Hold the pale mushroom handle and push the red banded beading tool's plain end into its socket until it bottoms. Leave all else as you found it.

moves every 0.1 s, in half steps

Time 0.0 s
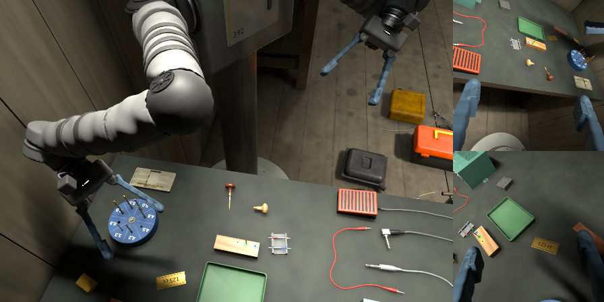C553 R442661321559563449426517434124e478586340 L564642401444556439417460539124e622657502

R500500500500500500460 L500500500500500500460
R512502501500496500460 L493504494498504500460
R530506503500492502460 L483510486496510501460
R562514509497482503460 L464522471492520500500
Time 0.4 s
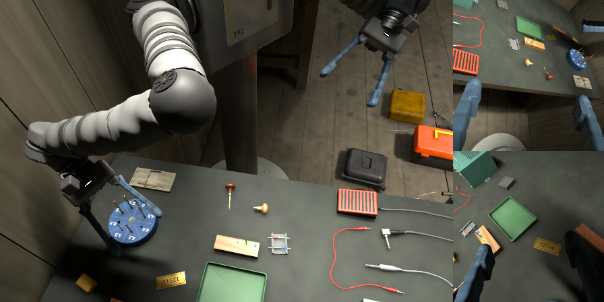C553 R444662321560563451428516433082e479586341 L563643399442555440419460542113e622658502

R592522512497474505460 L447534456487530501460
R617528517494466507465 L433542444484538500460
R630530517494462507500 L427546439482542500500
R635530519494460507500 L425548436480542499500
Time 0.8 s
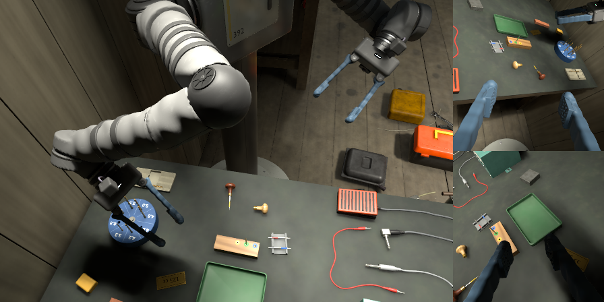C553 R462666323566564460440512421044e493589346 L553649391431550448429464560084e619662493

R635530519494460507500e610526562 L423548436480544499500e460528418
R635532519494460507500 L425550436480544499500
R635532519494460507500 L423550436479544501500
R612526515495468505500 L423550436481544502500
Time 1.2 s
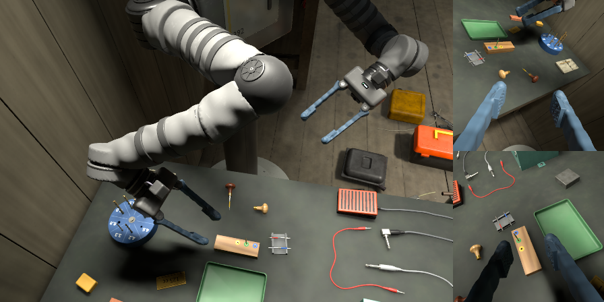C553 R483671326570566472458507410044e510594356 L541657381420545461446472579060e613665480

R571516511 L423550438481542502500
R533508506 L425548436480542499500
L425550438480542499500
L425550436480544499500
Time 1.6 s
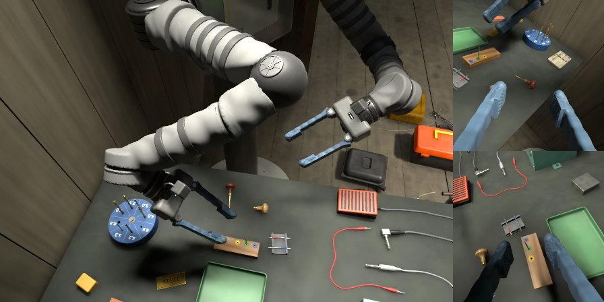C553 R489672327571566476463506407044e517597362 L530665371412542477466480592060e606665465

L425550436480544499500
L425548436480544499500e436470390
L427550439480542499500
L428556439482540500500
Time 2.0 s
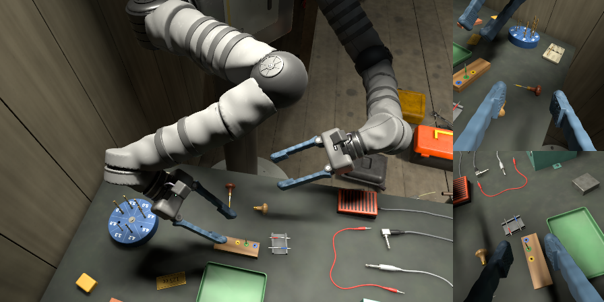C553 R489672327571566476463506407044e517597362 L520671362409540492487489599060e597661448

L432568442482540498500
L442570451484534498500
L456568462486526497500
L471552476490516498500
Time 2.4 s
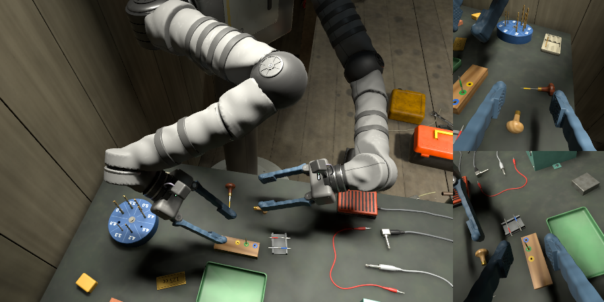C553 R489672327571566476463506407044e517597362 L509683354409540508508499600060e585653432

hold
hold
hold
L500502498
hold
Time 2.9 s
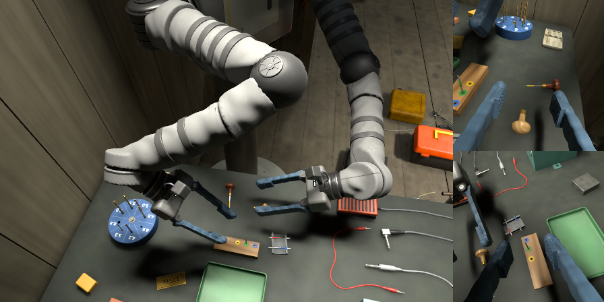C553 R489672327571566476463506407044e517597362 L508685353409541509510500599060e581651429

L500500498500500500482
L500508498
L500520498500502500500
L500538500
L500552500500504500500
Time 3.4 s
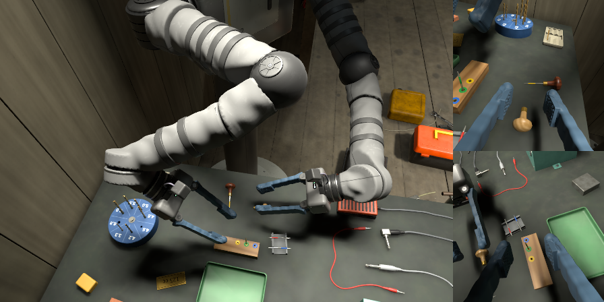C553 R489672327571566476463506407044e517597362 L508688352409541510511500599042e579651428

L500556500
L500554500
L500544500
L500534500
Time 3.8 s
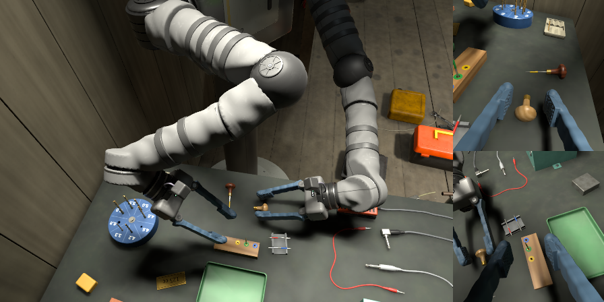C553 R489672327571566476463506407044e517597362 L508696353409540511512500599042e575651426

L500524500
hold
L500508500
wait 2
L500504500
L500502500500500498490
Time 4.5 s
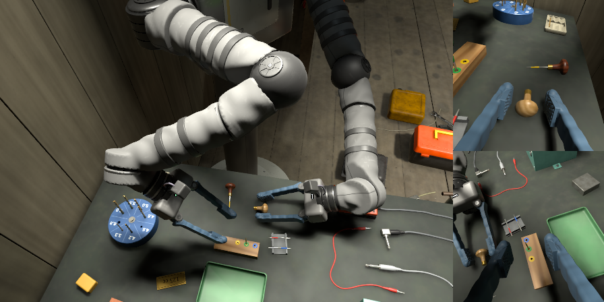C553 R489672327571566476463506407044e517597362 L508698353409540511512500599042e574651426

L500500500500500498490
L500500500500500500490
hold
hold
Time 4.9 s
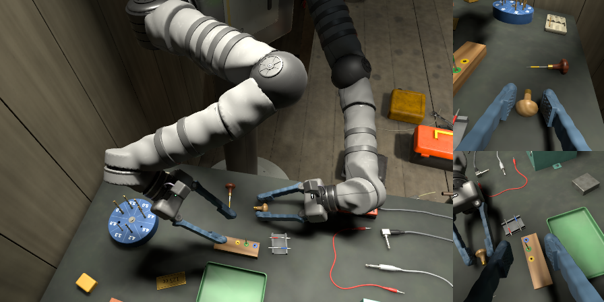C553 R489672327571566476463506407044e517597362 L508698353409541511512500599032e574651426

L500500500500500500467
hold
hold
hold
hold
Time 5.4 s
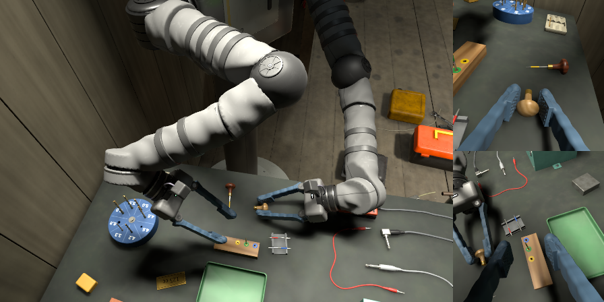C553 R489672327571566476463506407044e517597362 L508698353409541511512500599023e574651426

hold
hold
R516504502500494500500e505490505 L500486500
R536508505500488502500e515486516 L502470499
R568514508497480503500e536494540 L513448491500496500500
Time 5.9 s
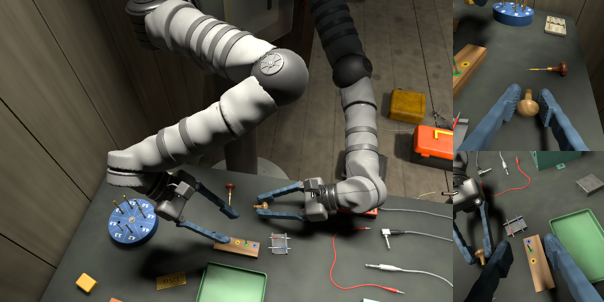C553 R492673328572566478466506406044e518596363 L508696352409541511512500599023e575651426

R594520513497472505500e550496558 L527436482500492500500
R612526515494468507500e560504573 L555436462500482500500
R619530517494464507500e555496571 L580448443500474502500
R616538516494466507500e543486560 L602470428500466502500
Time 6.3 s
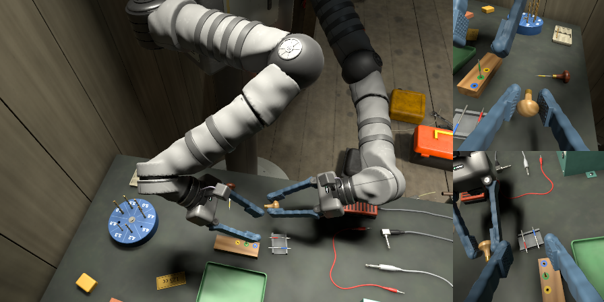C553 R508677330573568489483502401044e526596372 L517687347409541503503500600023e581649427

R604546513495470505500e525476539 L610488422500462502500
R578550511497478503500e513484522 L599500432500466500500
R552548507497486503500e506498510 L577506447500472500500
R528534505 L547506466
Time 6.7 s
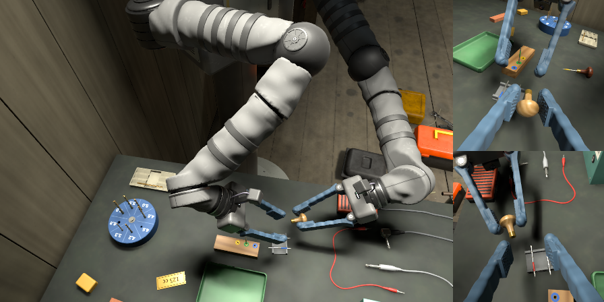C553 R521684332572569497495500400044e529594377 L531686337409540487486500599023e584646427

hold
R504508501
L502500499
hold
hold
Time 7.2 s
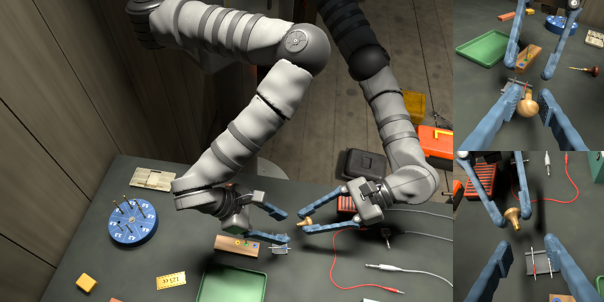C553 R522686332572570497496500400044e529594377 L533686335410540485484500599023e585645427

R498512500500500500471 L500500500
R498526500500502500500
R498544500
R500554500
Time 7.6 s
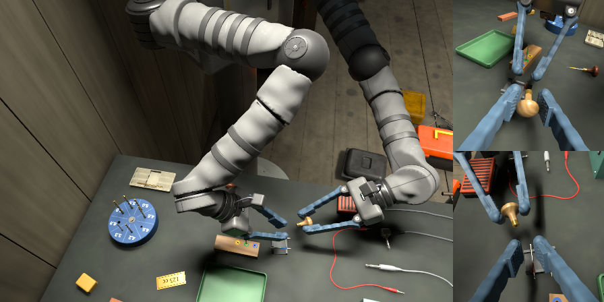C553 R521690332572570497495500400015e529597377 L533686335410540485484500599023e585645427

R500556500500502500500
R500550500
R500538500
R498528500
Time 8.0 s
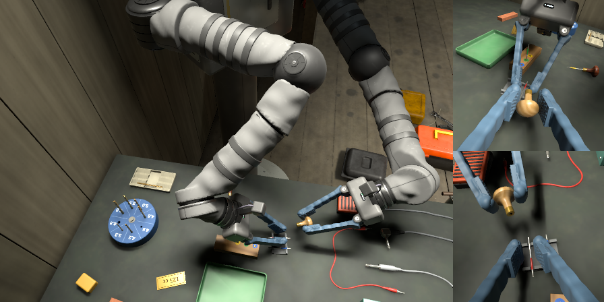C553 R521697332572569496495500400015e529604376 L533686335410540485484500599023e585645427

R498518500
hold
hold
R500508502500500500493
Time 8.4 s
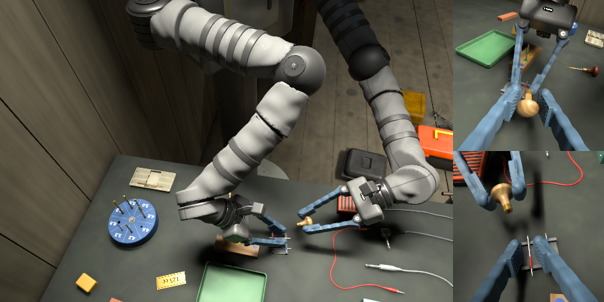C553 R521698331572569496494500400014e529605376 L533686335410540485484500599023e585645427

R500508502500500500493
R500508502502500500493
hold
hold
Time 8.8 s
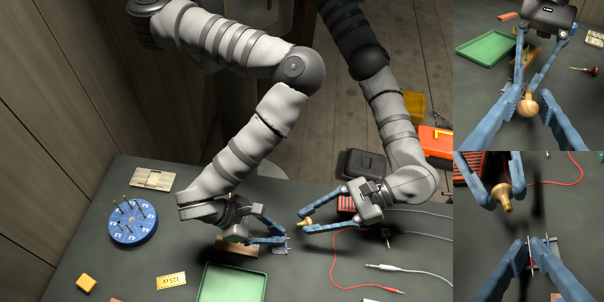C553 R521698332572569496494500400005e528605375 L533686335410540485484500599023e585645427

R500506500500500502500
hold
hold
hold
hold
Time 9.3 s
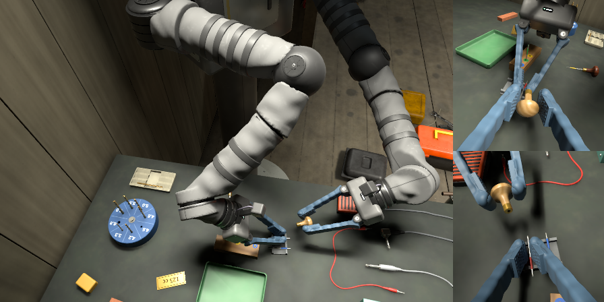C553 R521698332572569496494500400004e529605376 L533686335410540485484500599023e585645427

hold
hold
hold
hold
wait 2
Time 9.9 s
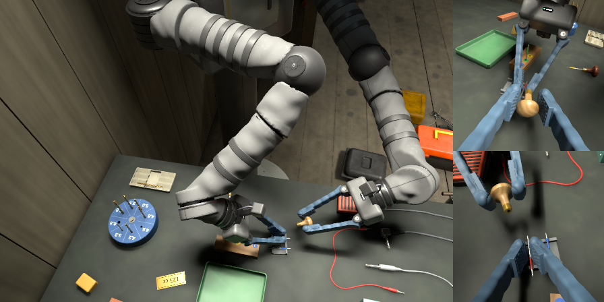C553 R521698331572569496494500400004e529605376 L533686335410540485484500599023e585645427

hold
hold
hold
hold
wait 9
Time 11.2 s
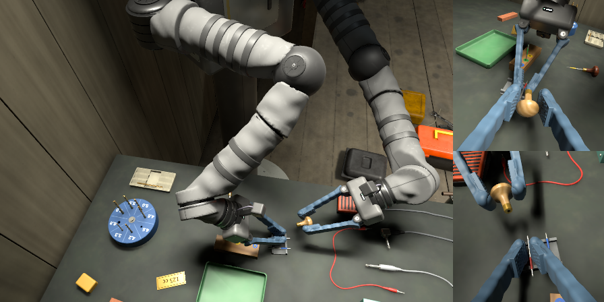C553 R521698331572569496494500400004e529605376 L533686335410540485484500599023e585645427

hold
hold
hold
hold
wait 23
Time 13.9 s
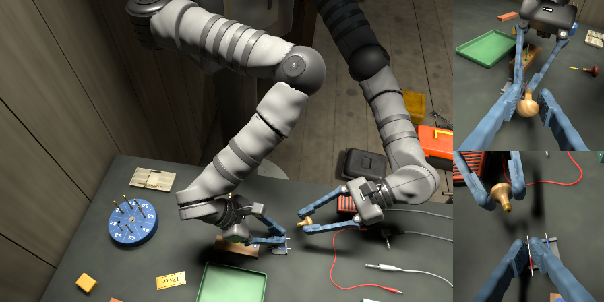C553 R521698331572569496494500400004e529605376 L533686335410540485484500599023e585645427

hold
R500506502500500500508
hold
hold
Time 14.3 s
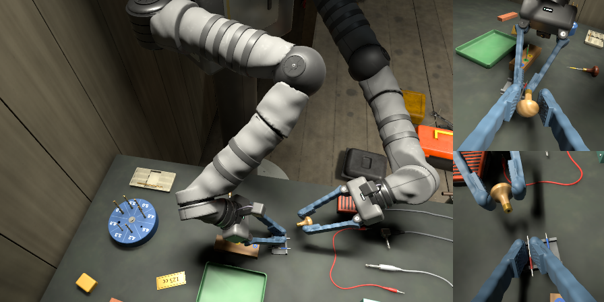C553 R521698331572569496494500400005e529605376 L533686335410540485484500599023e585645427

hold
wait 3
R501506502
R501506502502500500494
R501506502502500500494
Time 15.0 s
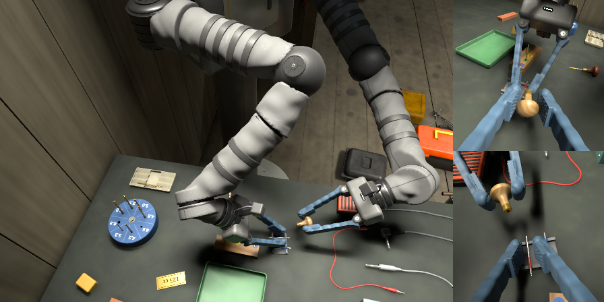C553 R521698331572569495494500400013e528605376 L533686335410540485484500599023e585645427

R501506502502500500494
hold
R500504502500500500494
hold
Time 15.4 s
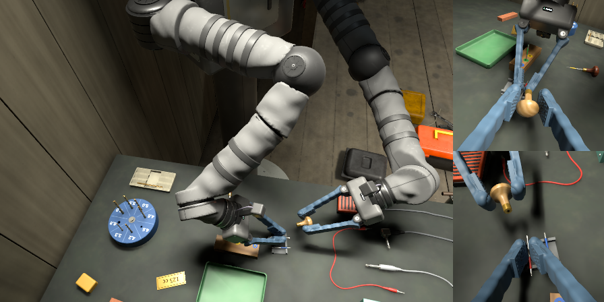C553 R521698331572569496494500400002e528605375 L533686335410540485484500599023e585645427

R500504502
hold
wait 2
R500496500
R500490502
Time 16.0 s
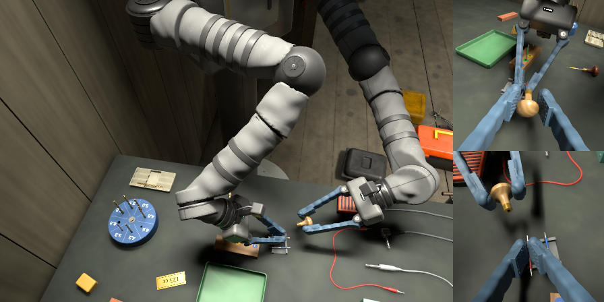C553 R521698331572569496494500400001e528605375 L533686335410540485484500599023e585645427

R501488506e500478500
R501490513e499474498
R501500513e494476492
R500510508e491484487
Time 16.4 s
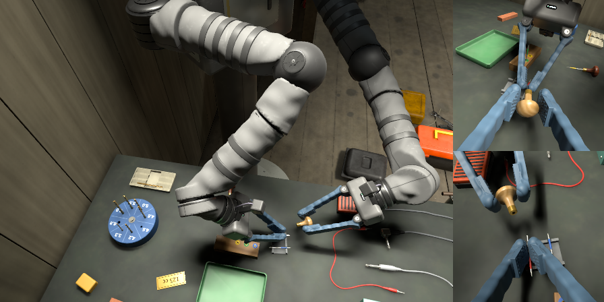C553 R521697333572569496494500400001e528602375 L533686335410540485484500599023e585645427

R500522502e491500487
R500530500e494512490
R500528500
hold
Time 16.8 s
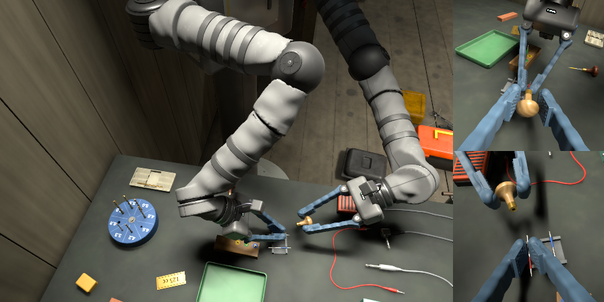C553 R521698333572569495494500400001e527601373 L533686335410540485484500599022e585645427

hold
hold
R501512502
R500498502501498502500
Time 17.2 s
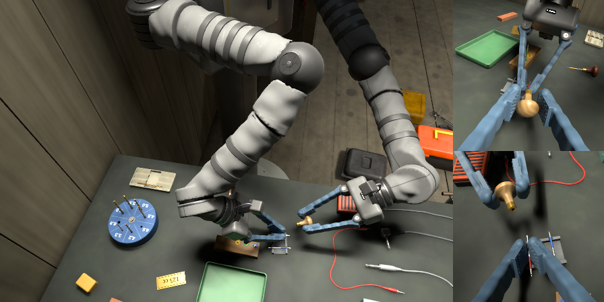C553 R521699333573569495494500400001e527601373 L533686335410540485484500599022e585645427

R498476501501494502500
R492456500501488502500
R484442496500480500500 L494500499
R475444494500470500500 L486500497
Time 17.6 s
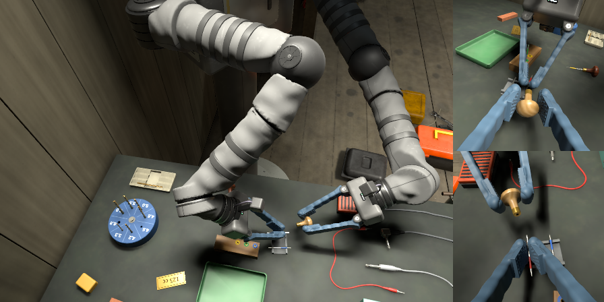C553 R521695333572569498497500400001e527597373 L533686335410540485484500599022e585645427

R473454493500468500500 L474500496
R476466496500472500500 L467500494500502500500
R484478498500482500500 L467500494
L471500493
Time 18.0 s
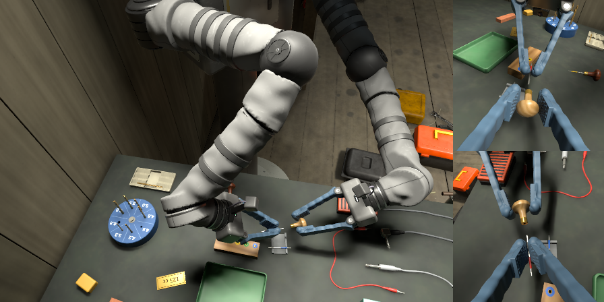C553 R517688332571570509513500401001e522591368 L529686334410540486484500599022e582645426

hold
hold
hold
hold
R506500501 L500500502
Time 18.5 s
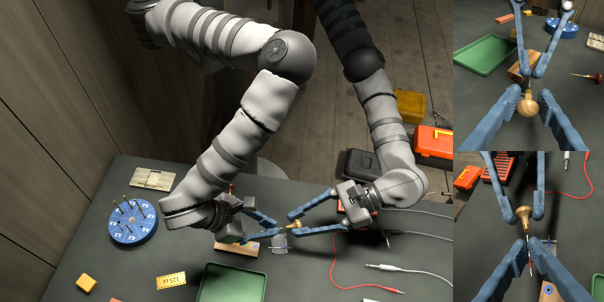C553 R516687332571569511515500401001e521591367 L527686334410540486484500599022e581645425

R510502500 L500502502
R514502501
R514502501
R512500501
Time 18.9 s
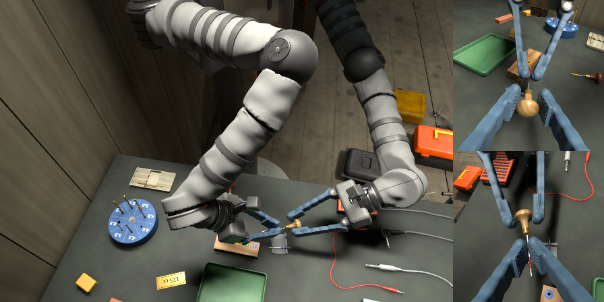C553 R518687332571570511515500401001e522591368 L527687334410540486484500599022e581645425

R512500503
hold
hold
hold
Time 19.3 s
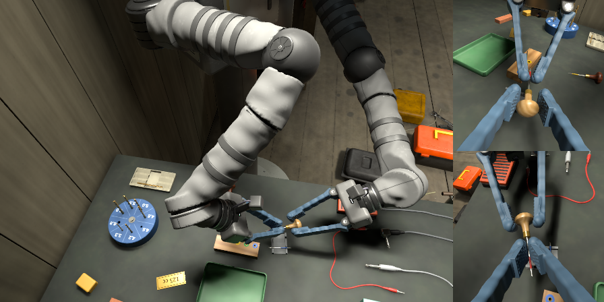C553 R519687333571570511515500401001e523591369 L527687334410540486484500599022e581645425

R502500500
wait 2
R506500501
R510500500
R514500501
R516500502
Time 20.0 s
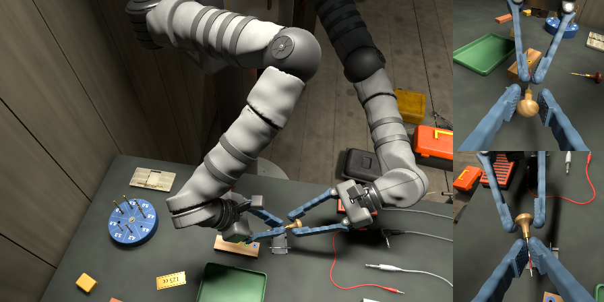C553 R520687333571570511515500401001e524591370 L527687334410540486484500599022e581645425

L496500499500502500500
hold
hold
hold
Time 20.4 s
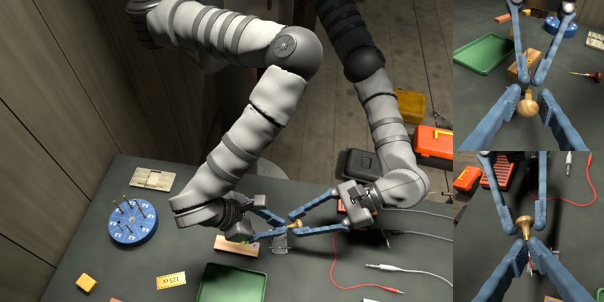C553 R521687333571570511515500401001e524592371 L527687334410541486485500599022e581645425

hold
R508500502e500494500
R512500501
R516500502
R518500502
